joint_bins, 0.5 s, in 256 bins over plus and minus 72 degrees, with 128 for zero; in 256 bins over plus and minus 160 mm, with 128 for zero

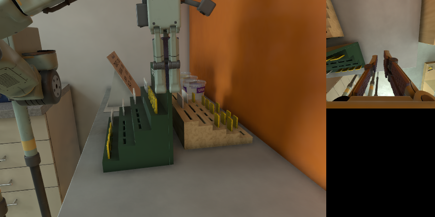R joints 93 111 -65 89 -66 113 16, 573 -325 272, 2 1 -100, -17 -99 -1, 16. Torso joints 617. Base. Camera 504 -763 359, 13 95 -30, 99 -14 -4

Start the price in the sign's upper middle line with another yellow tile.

106 127 115 114 121 122 80 34 129 128 128 128
